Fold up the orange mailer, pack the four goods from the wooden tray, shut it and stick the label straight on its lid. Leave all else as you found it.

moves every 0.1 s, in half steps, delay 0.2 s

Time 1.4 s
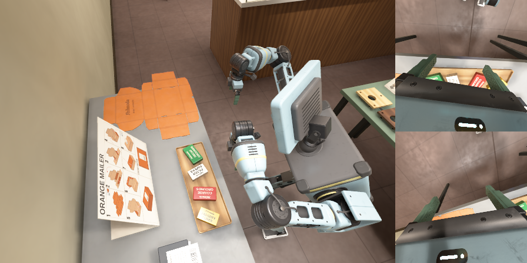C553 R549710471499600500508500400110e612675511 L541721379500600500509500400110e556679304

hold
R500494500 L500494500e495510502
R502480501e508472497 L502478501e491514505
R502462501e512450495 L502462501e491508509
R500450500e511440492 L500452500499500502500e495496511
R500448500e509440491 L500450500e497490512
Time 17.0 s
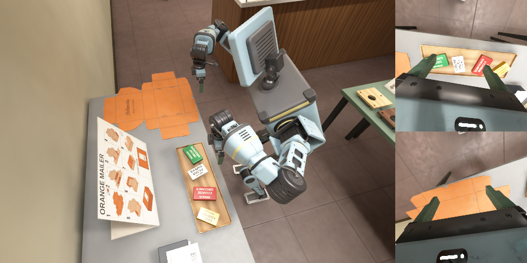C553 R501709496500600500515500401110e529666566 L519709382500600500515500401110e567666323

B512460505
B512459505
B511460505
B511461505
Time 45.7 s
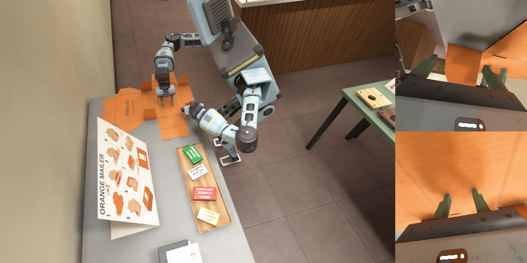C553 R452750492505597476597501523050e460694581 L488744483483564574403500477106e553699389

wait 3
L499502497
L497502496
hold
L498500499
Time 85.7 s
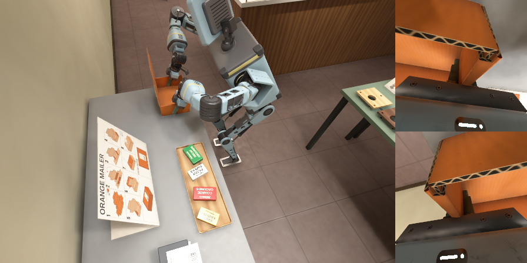C553 R448748540457590492522502403010e467669616 L461748476456589489522499403010e513675414

B503524502
B504528502
R498504504 B504531502
B504534502
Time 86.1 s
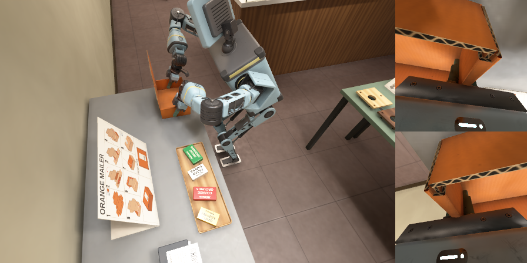C553 R449748533457590492523502403010e467670608 L463748469457589488523499403010e514675407

B505536503
B505536503
B504535503
B504532502
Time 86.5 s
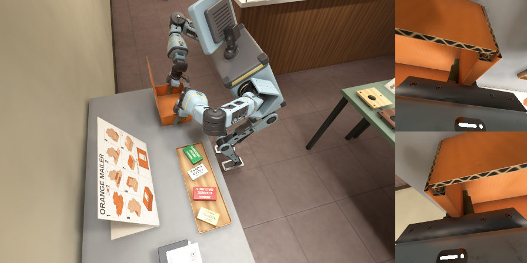C553 R450748518457590491524502403010e468670593 L465748454457589488524499403010e516675392

B504529502
B503526502
B503521501
B502516501
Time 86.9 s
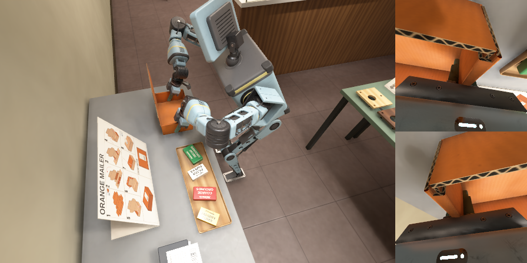C553 R452748504457590491524502403010e469670578 L466748440457589488524499403010e518675378

B501509501
hold
hold
R499500502500500500500 L499500502500500500500 B500500500
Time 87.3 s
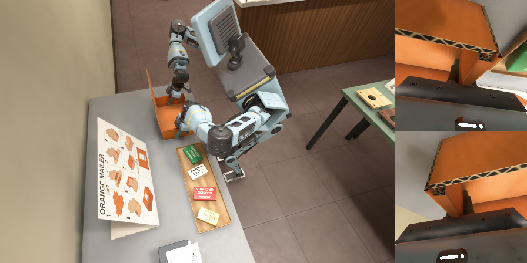C553 R452748495457590491525502403010e470670571 L468748431457590488525499403010e520674370

R499498502500500500516 L499498502500500500516
R498494499 L500492500
R500490500 L501488498
R500488500 L500488500
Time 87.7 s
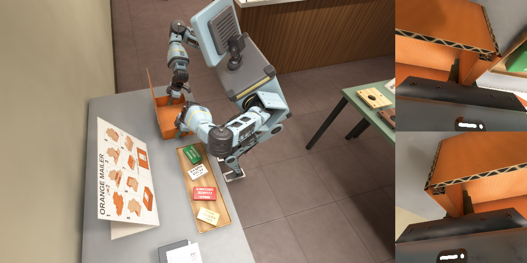C553 R452748494458590490525501403010e470670571 L468748431457590489525500403010e520675370

R502480501500500500500 L502482501501500498500
R508464502500500496500 L508466502502500496500
R516444503502500492500 L514444503502500492500
R521422508502500487500e516484526 L523422502503502488500e527456495
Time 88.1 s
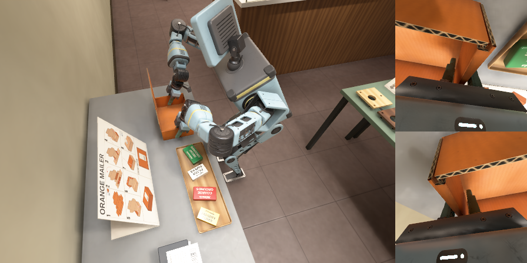C553 R453745494457590491525502403026e470668572 L468746431457590488525499403026e521673370

R523414522502500483534e517498544 L529418496503508486540
R522420551503500479500e521510562 L533434483501520485540
R519436576506500474500e525522572 L533458469500530487540e545516458
R513456591507502472500e527534578 L531476464499534488540e542534454
